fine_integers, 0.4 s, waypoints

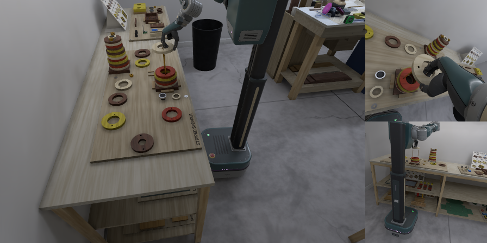R 409 29 1115, 2 -1 -100, 92 -39 2, 24, tips 15 27 124, 23 66 125, 7 66 125, -10 42 56, -22 42 51. Base. Camera 391 1035 1584, -3 -70 -71, -100 5 -1
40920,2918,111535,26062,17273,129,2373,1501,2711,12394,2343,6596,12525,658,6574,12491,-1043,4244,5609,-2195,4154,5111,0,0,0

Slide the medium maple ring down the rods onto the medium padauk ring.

40897,3062,110235,25964,17365,90,896,1701,5012,11694,2243,5496,12225,540,5385,12027,-1065,4274,5590,-2125,4063,5211,-1,-6,0
